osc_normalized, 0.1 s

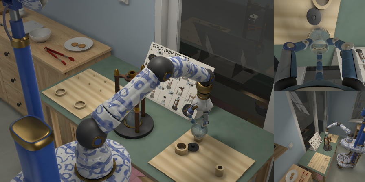R 626 -85 119, 0 2 -100, 50 86 1, 45, tips 0 -30 146, 27 15 146, -27 15 147. Base. Camera -554 -838 1256, 58 58 -57, 70 -72 -1

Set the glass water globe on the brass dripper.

[0.000, 0.000, 0.004, 0.000, 0.000, 0.000, 0.58, 0.000, 0.000, 0.000, 0.000, 0.000, 0.000, 0.000, 0.000, 0.000, 0.000, 0.000, 0.000]
